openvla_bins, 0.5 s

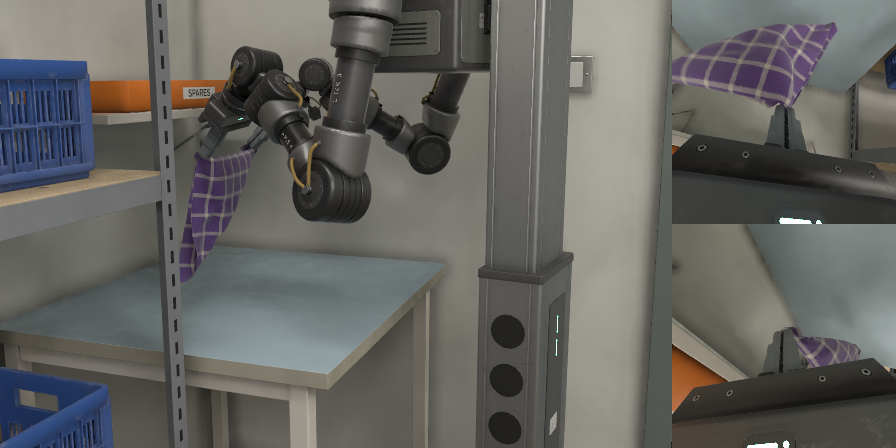R -185 -185 1763, -68 69 24, 60 71 -36, 2. L -253 -143 1527, -52 67 52, -49 27 -83, 2. Base. Camera 1236, -1 -98 -18

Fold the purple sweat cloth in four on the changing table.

129 129 126 170 79 139 2 128 128 128 128 128 128 3 128 128 128
